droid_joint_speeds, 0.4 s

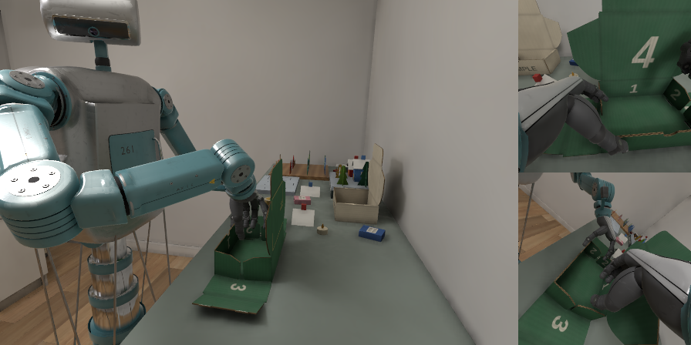R joints 59 37 -59 95 90 -66 -43, 463 -91 127, 1 10 -100, 6 99 10, 38, tips 15 22 124, 21 74 125, 4 75 125. L joints 14 34 -39 121 13 -57 82, 435 91 58, 13 -62 -77, -97 -26 4, 90, tips 16 9 122, 23 -88 127, 2 -103 124. Torso joints 367. Base. Camera 627 -704 412, -20 95 -23, 98 21 1

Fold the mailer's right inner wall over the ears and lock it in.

[-0.34, 0.47, 0.32, -0.12, 0.53, -0.10, -0.78, 0.54, 0.000, 0.000, 0.000, 0.000, 0.000, 0.000, 0.000, 0.000, 0.000, 0.00, 0.00, 0.00, 0.00, 0.00, 0.00, 0.00, 0.01, 0.000, 0.010, -0.003, 0.000, -0.007, -0.004, 0.000, -0.002, 0.000, 0.000, 0.000, 0.000, 0.000]
